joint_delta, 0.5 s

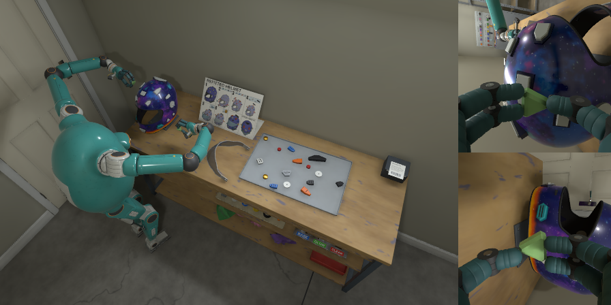R joints 74 59 -71 79 -27 66 84, 481 -88 956, -24 88 -41, -15 39 91, 21, tips 0 -21 129, 12 17 131, -12 17 131. L joints 78 101 -74 94 -8 65 93, 459 304 1114, 18 -90 -40, -13 38 -92, 21, tips 0 20 130, 12 -18 131, -12 -18 130. Torso joints 470. Base. Camera -122 -1168 2211, 42 45 -79, 69 -72 -5

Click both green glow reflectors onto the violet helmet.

R428367464408686414797485t500514491i500487492m500490496 L267454409513826466436485t500486492i500511494m500512494 B500500500
